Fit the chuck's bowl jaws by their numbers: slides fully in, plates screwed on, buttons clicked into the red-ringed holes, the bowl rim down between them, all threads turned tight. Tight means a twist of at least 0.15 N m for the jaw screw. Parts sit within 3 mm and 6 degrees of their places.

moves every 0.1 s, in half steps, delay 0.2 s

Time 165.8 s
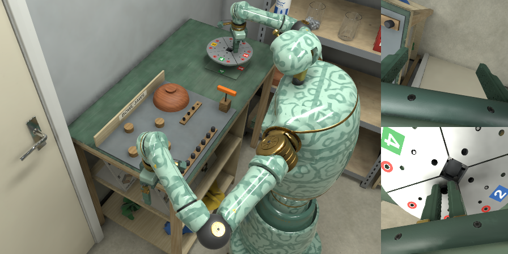C548 R562772624499600500493500600012e632733610 L479758414500600500460499408110e522732363

R502500499498610501500
R502500499498612501500
R502500499500610500500
R500498497499610498500
R500498497500610500500
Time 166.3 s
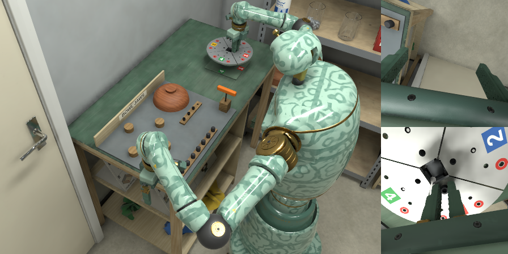C548 R563772625499600500579501561012e633730610 L479758414500600500460499408110e522732363

R499498498500612500500
R500498500500612500500
R500498500498610501500
R499498498498610501500
R499498498500610500500
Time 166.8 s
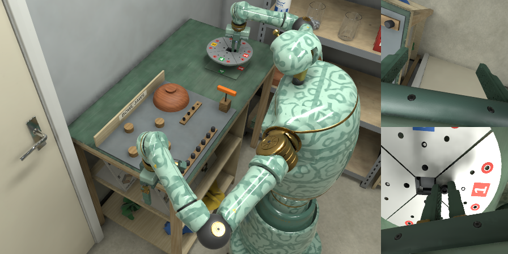C548 R563773625500600500590501457012e633729610 L479758414500600500460499408110e522732363

R499498498500610500500
R499498498500612500500
R498498501500612500500
R498498501498610501500
R498498501500610503500
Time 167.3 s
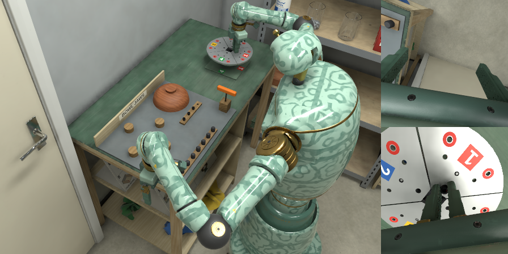C548 R563773624500600500524500403012e633728610 L479758414500600500460499408110e522732363

R498498501501612502500
R498498501500612500500
R498498501500610500500
R498498501501610502500
R498498501501610502500
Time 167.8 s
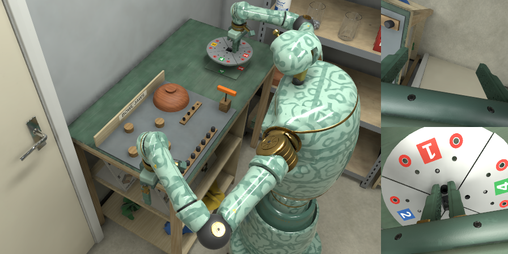C548 R563773624500600500431500427012e633727610 L479758414500600500460499408110e522732363

R500498503501612502500
R500498503500608500500
R500496503500590500500
R498496501500568500500
R498496501501540502500
